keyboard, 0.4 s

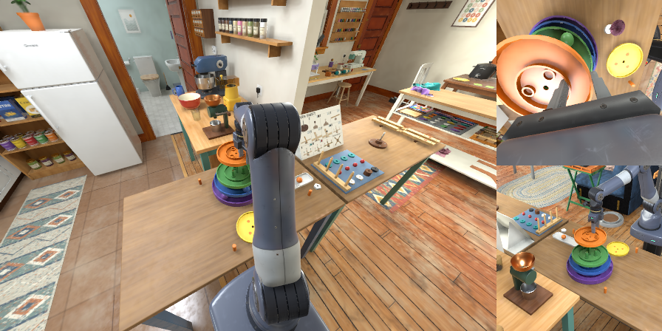R -16 489 591, 0 100 -1, 61 0 -79, 45. Base. Head -30 42. Camera 749, 0 67 74, 100 0 0

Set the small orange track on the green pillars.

> a1 f9 x10
